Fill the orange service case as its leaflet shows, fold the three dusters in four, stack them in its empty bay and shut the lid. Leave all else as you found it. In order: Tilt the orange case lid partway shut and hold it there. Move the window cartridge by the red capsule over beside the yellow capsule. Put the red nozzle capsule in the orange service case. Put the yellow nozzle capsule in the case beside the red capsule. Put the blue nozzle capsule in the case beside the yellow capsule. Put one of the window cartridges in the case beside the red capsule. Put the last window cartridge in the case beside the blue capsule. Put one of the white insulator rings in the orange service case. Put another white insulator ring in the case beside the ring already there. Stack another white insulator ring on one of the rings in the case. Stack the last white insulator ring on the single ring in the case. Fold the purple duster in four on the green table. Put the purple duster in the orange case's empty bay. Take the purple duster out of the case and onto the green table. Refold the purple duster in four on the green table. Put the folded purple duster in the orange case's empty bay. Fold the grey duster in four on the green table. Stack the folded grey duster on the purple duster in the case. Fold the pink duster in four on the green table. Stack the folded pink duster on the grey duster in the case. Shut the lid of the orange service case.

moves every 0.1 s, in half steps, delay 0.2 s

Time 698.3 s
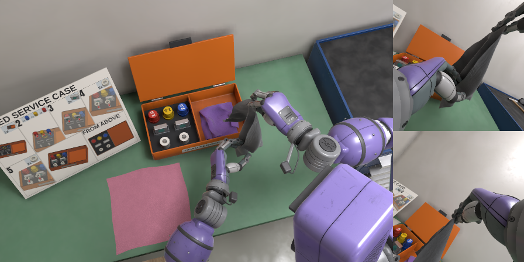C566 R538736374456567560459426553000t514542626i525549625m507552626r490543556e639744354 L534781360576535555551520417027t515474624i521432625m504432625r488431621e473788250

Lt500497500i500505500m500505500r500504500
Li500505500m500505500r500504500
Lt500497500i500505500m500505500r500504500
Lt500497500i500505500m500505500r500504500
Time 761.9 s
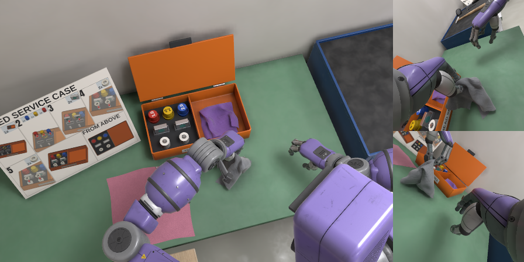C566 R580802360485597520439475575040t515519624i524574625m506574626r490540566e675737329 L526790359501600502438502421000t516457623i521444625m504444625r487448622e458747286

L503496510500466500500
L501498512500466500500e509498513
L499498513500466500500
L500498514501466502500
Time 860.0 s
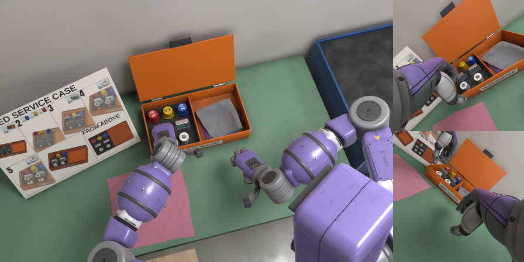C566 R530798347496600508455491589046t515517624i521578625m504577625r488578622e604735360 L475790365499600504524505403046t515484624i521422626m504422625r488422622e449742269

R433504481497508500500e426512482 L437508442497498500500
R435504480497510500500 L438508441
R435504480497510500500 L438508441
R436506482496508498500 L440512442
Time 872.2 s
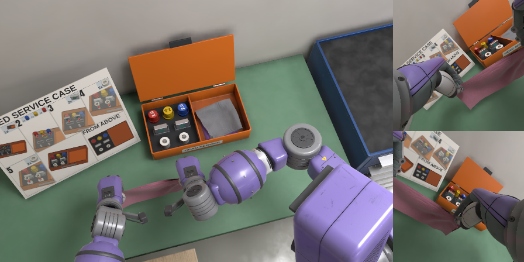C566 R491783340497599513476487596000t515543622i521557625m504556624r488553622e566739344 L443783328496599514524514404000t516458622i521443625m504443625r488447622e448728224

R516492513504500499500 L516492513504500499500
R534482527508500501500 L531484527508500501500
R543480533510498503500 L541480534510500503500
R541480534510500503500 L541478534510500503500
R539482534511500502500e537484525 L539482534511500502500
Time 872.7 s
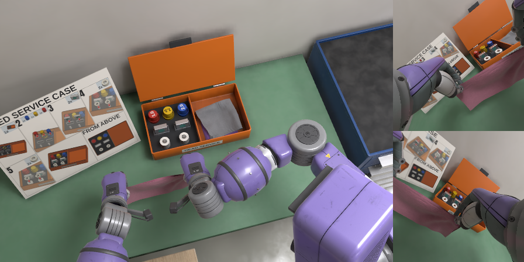C566 R496781345495598518476482595000t515543622i521557625m504556624r488553622e571737348 L449781333495598518523519405000t516458622i521443625m504443625r488447622e447730227

R538484532510500500500e539482524 L539486534511500502500
R541488534508500501500e543486523 L541488534510500503500
R543490536508500501500 L543488536510500503500
R543492536510500503500 L543492536510500503500e495510538
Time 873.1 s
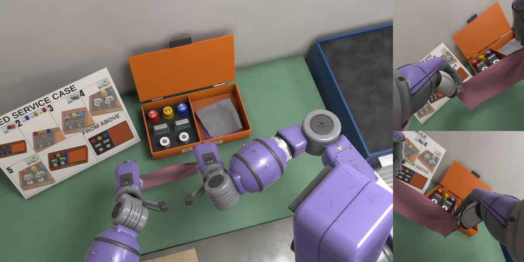C566 R505777352494597525476474594000t515543622i521557625m504556624r488553622e580734353 L457777340494596526523526406000t516458622i521443625m504443625r488447622e446732233

R540492536511500502500 L540492536510500503500
R541492537510500500500 L540492536510500503500
R541494537508500501500 L541494537510500500500
R541494537510502503500 L539494538510500500500
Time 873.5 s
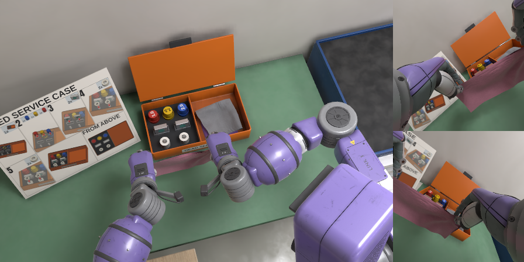C566 R514775360493595532476467592000t515543622i521557625m504556624r488553622e590733357 L466775348492594532522533408000t516458622i521443625m504443625r488447622e445735241

R539494538510502503500e547488511 L539496538510500503500
R536496541510500503500e547486511 L536496541510500503500
R536496543511500502500 L534496542510500503500
R532500546508500501500 L531498544510500503500
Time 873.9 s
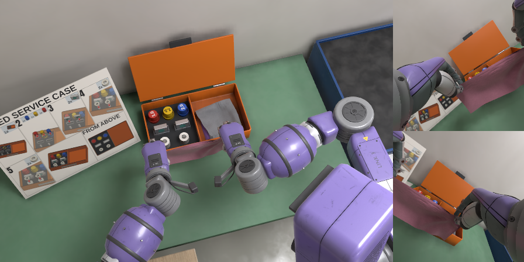C566 R523774370490592539478460589000t515543622i521557625m504556624r488553622e600731360 L475774358490591539522541411000t516458622i521443625m504443625r488447622e446739251

R528496546508500501500 L528496546510500503500e510514549
R526500548510500503500 L526500548510500503500e511514551
R526500548510500503500 L526502548511500502500
R526504550510500503500 L526504550511500502500
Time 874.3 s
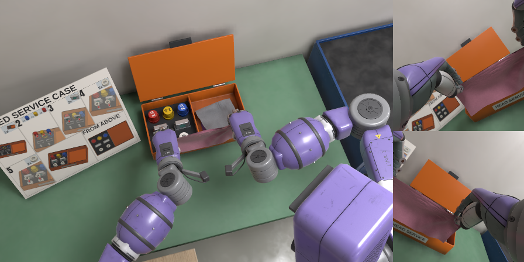C566 R528773379489589545478454586000t515543622i521557625m504556624r488553622e609730361 L481773367489589545521546414000t516457622i521443625m504443625r488447622e448743261

R523500550511500502500 L521500551510500503500
R519504551510500500500e528498498 L519504551510500503500
R514506554510500503500e523498498 L513506552510500503500
R506506554510500503500e514502500 L505506553510500503500
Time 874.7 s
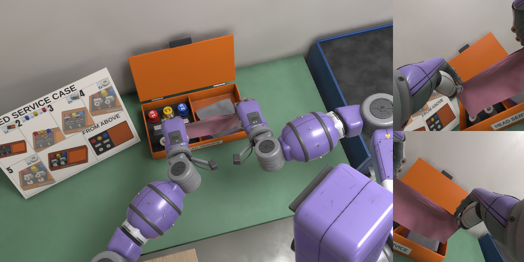C566 R533774391488585552479447582000t515543622i521557625m504556624r488553622e617731361 L486774379487584552520554418000t516457622i521443625m504443625r488447622e452748271

R500510549507500503500e507508500 L500510549508500501500
R499504533506500501500e503504500 L498504531
hold
L500500500
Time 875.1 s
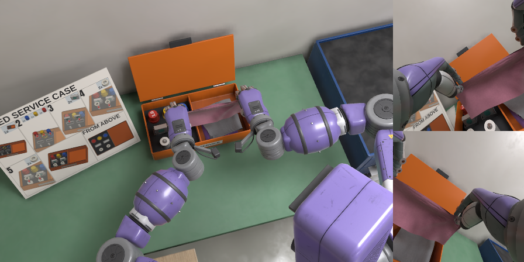C566 R533775399487582555480443580000t515543622i521557625m504556624r488553622e618732361 L486775388486582555520557420000t516457622i521443625m504443625r488447622e455751278

hold
L500500500
hold
hold
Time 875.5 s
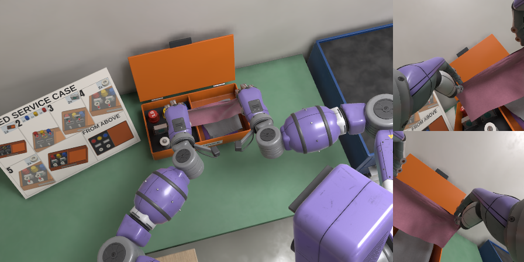C566 R533775399487582555479443580000t515543622i521557625m504556624r488553622e618732361 L486775388486582556520557420000t516457622i521443625m504443625r488447622e455751278

hold
hold
hold
hold
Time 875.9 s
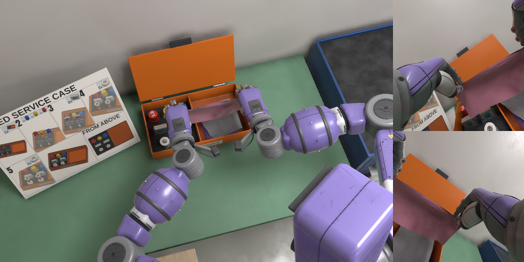C566 R533775399487582555480443580000t515543622i521557625m504556624r488553622e618732361 L486775388486582556520557420000t516457622i521443625m504443625r488447622e455751278

hold
hold
hold
hold
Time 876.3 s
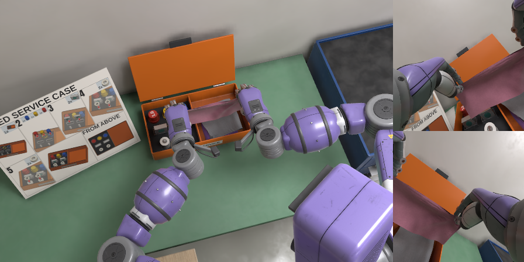C566 R533775399487582555479443580000t515543622i521557625m504556624r488553622e618732361 L486775388486582556520557420000t516457622i521443625m504443625r488447622e455751278

hold
hold
hold
hold
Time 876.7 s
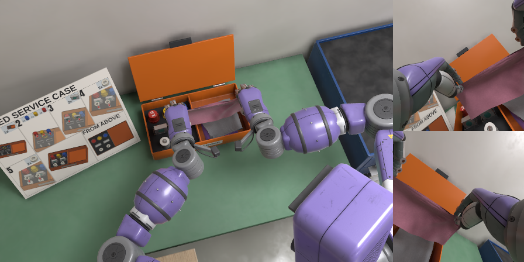C566 R533775399487582555479443580000t515543622i521557625m504556624r488553622e618732361 L486775388486582556520557420000t516457622i521443625m504443625r488447622e455751278

hold
R502512496 L501512494
R503524490 L502524489
R504532485 L503532483
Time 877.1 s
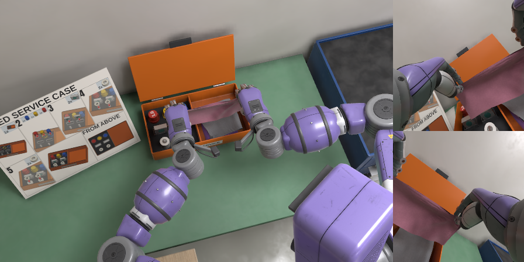C566 R534776399487582555480443580000t515543622i521557625m504556624r488553622e618732361 L486776387486582556520557420000t516457622i521443625m504443625r488447622e455751278

R503530480 L505530482
R505526477 L505528479
R507524475 L505524477
R507522475e499508498 L506522474
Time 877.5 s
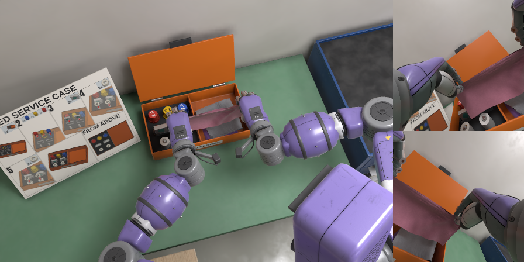C566 R535783394487582555479443580000t515543622i521557625m504556624r488553622e618736360 L487783383486582556520557420000t516457622i521443625m504443625r488447622e455755275

R507520475498500501500e499506498 L506520474
R506518474 L506518474
R508520473 L508518473
R506518471499500498500 L508518473497500500500e494500485
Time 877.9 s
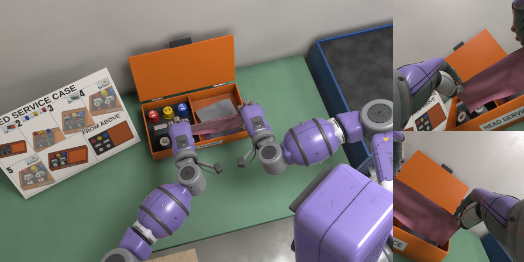C566 R536786390486582555480443580000t515543622i521557625m504556624r488553622e618738360 L488786378486582556520557421000t516457622i521443625m504443625r488447622e454757271

R508518473 L508518473e494498485
R508518473496500498500 L508518473497500500500
R508518473 L508520473496500498500
R506520474494500499500 L506520474494500499500
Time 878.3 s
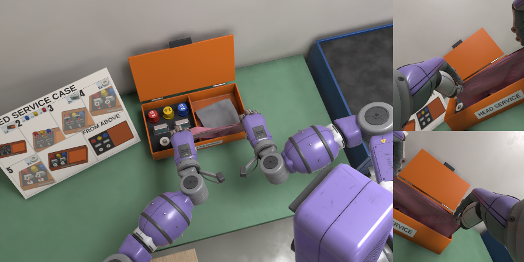C566 R537790384487583554479444581000t515543622i521557625m504556624r488553622e618741359 L490790372487583555520556420000t516457622i521443625m504443625r488447622e454758267

R506522474494500499500 L504520475494500499500
R505520477494500499500e496508498 L504522475494500499500
R505522477493500497500e494506499 L507522475493500497500
R507524478493500497500e496508498 L507524478492500499500
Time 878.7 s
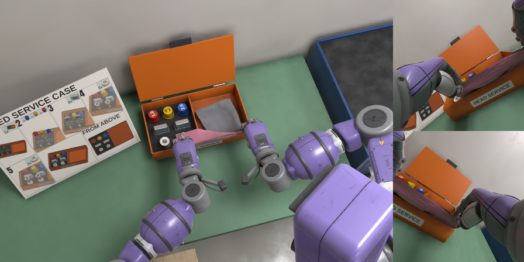C566 R539795378487585551479447582000t515543622i521557625m504556624r488553622e617744359 L491795366487585551520553418000t516457622i521443625m504443625r488447622e453758264

R507526478492500499500 L505526479492500499500
R505526482492500499500 L505526482492500499500
R504528485490500497500 L504528485490500497500
R504530485490500497500 L504530485490500497500
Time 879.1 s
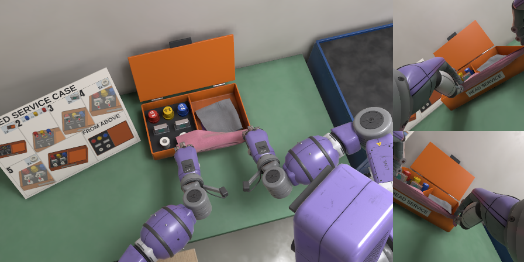C566 R540800374489588546478452585000t515543622i521557625m504556624r488553622e617746358 L492800362488588546521548415000t516457622i521443625m504443625r488447622e453759262

R505530487490500497500 L504530485490500497500
R505530487490500497500 L502530486490500497500
R505528487489500498500 L502528486490500497500
R502528486489500498500e497506500 L504528485489500498500
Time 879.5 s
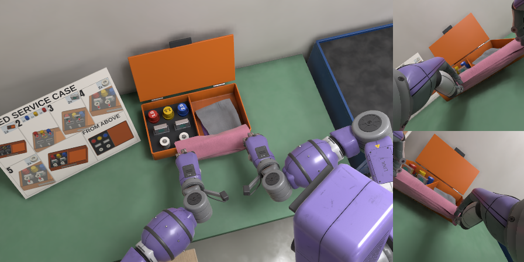C566 R541806370491591540477459588000t515543622i521557625m504556624r488553622e617750357 L493806359490591540522541412000t516457622i521443625m504443625r488447622e453760261

R504528485489500498500 L504528485489500498500e500498503
R505526482490500497500 L503526483489500498500e498496501
R505522482490500497500 L503522483490500497500e499498498
R504516488492500499500 L504516488493500497500
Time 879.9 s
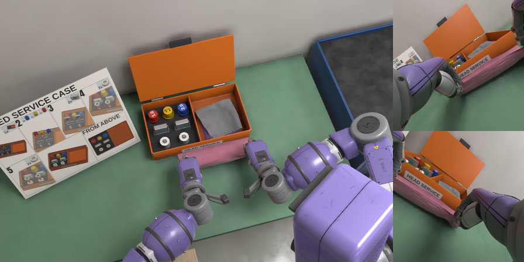C566 R542813366492594532477467591000t515543622i521557625m504556624r488553622e617751357 L494813354492594532522533408000t516457622i521443625m504443625r488447622e453760261

hold
R500500500
hold
L499502498
R501506492 L501506492
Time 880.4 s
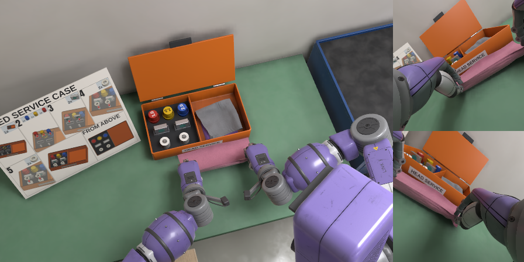C566 R542814365492595529477470592000t515543622i521557625m504556624r488553622e617752357 L495814353493595530523531408000t516457622i521443625m504443625r488447622e453761261

R505510482 L504510485
R507510478 L507510478
R505508477 L505508477
R507506475 L506506474
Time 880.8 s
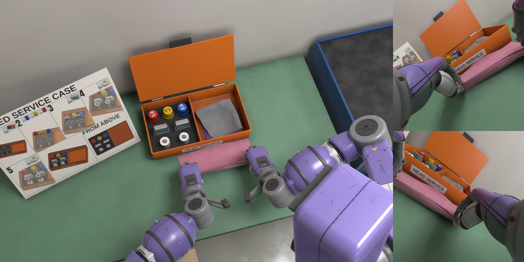C566 R543816362492595529477470592000t515543622i521557625m504556624r488553622e617754356 L495816351493595530523531408000t516457622i521443625m504443625r488447622e453761259

R507504475 L506504474
R507504475 L507502475
R507504475e490506497 L505502477
R505502477 L505504477
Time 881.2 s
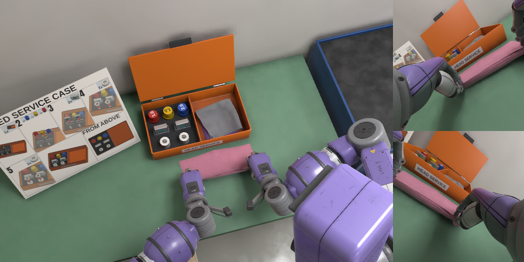C566 R544817357492595529477470592000t515543622i521557625m504556624r488553622e617757355 L497817345493595531523531408000t516457622i521443625m504443625r488447622e453762255

R504500478 L505504477
R504502485 L504502485
hold
hold
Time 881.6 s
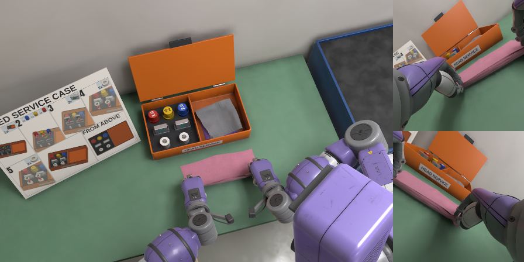C566 R545817353492595530477469592000t515543622i521557625m504556624r488553622e615758355 L498817341493595531523531408000t516458622i521443625m504443625r488447622e453762253

hold
Rt501507498i500493498m500499500r500501500 L500500500t500491497i499507498m500503499r500499500
R500500497t501497500i500500499m500504500r499506500 L500500497t500501500i500501499m500498500r500493500
R502500496t500487502i500508500m500510501r500512500 L501500494t499512501i500493500m500492500r500489500
R503500493t500483502i500511500m500511501r500512500 L501500494t499516501i500490500m500490500r500492499
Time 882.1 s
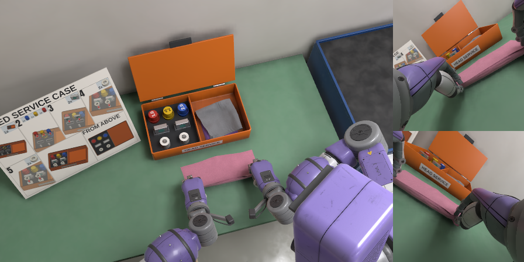C566 R545817352493595529477470592000t516542622i521557624m504558624r487557621e615758355 L498817340493595530523531408001t516458623i521443625m504441625r488443622e453762253

R501500492t499486502i500510501r500509500 L501500492t499515502r500491500
R502500489 L503500490t500507501
R502500489 L504500488
R502500489 L504498488
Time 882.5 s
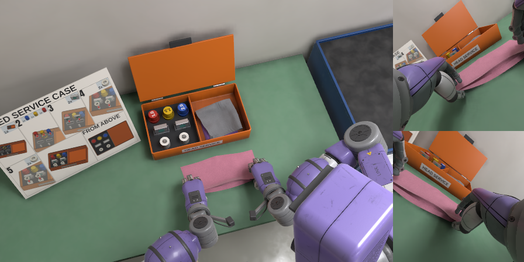C566 R545817351492595529477470592026t515527624i521567625m504567625r487567621e615759354 L498817339493595530523531408026t515474624i521433625m504433625r488434622e452761251

R503496490 L502498489
R503494490 L503496490
R501490492 L503492490
R501486492 L503486493
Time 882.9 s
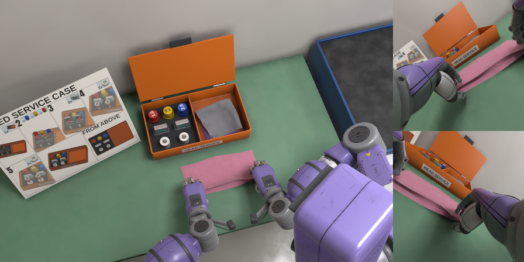C566 R546816348492595529477470592027t515526624i521568625m504568625r487568622e615760354 L499817336493595530523531408026t515474624i521433625m504432625r488432622e452761250

R502480496e493488505 L500480497e494486502
R500476497 L500474497e493484505
R500468500 L499468498
R500466500 L500466500
